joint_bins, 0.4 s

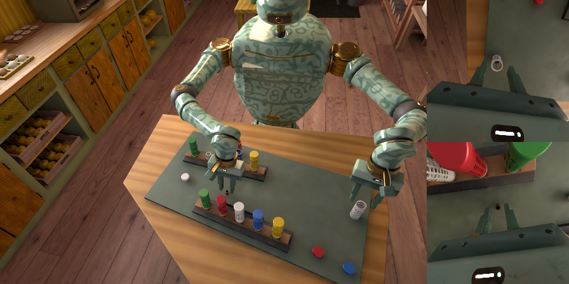R joints 102 16 -83 70 113 -109 -87, 644 -87 49, 17 -1 -99, -7 -100 0, 28. L joints 91 43 -54 81 120 -132 -115, 626 317 103, 17 -4 -99, -24 -97 0, 44. Torso joints 210. Base. Camera 1092 89 808, -62 -27 -74, -29 95 -11

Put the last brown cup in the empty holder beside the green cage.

123 128 128 129 122 133 126 65 128 128 128 128 128 128 128 102 128 128 128 128
